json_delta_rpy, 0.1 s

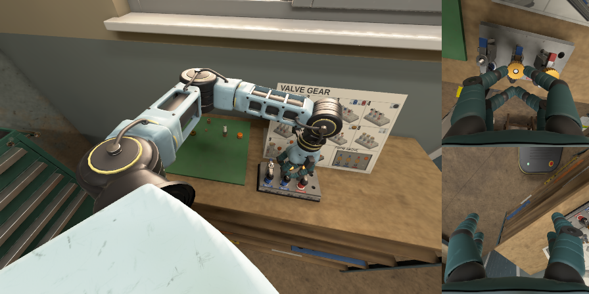R 376 -263 304, 0 0 -100, 0 100 0, 112, tips 19 -66 131, 19 66 131, -19 66 131, -19 -66 131. L 455 131 110, -1 0 -100, 78 -63 0, 20, tips 19 19 130, 19 -17 131, -19 -5 126, -19 4 125. Base. Head 51 50. Camera 103 59 566, 40 50 -77, 78 -63 0

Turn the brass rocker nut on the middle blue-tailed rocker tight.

{"left": {"rotation": {"roll": 0.0, "pitch": 0.0, "yaw": -0.8}, "grip": 0.04}}
